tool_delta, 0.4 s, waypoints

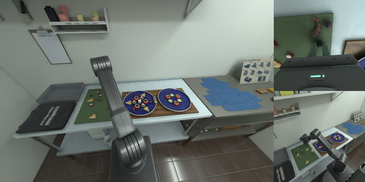R -268 686 753, 1 100 0, 99 -1 13, 18. Base. Head -7 42. Camera 718, 0 67 74, 100 0 0

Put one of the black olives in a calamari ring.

R497509456500500500499 B500500500 E501500
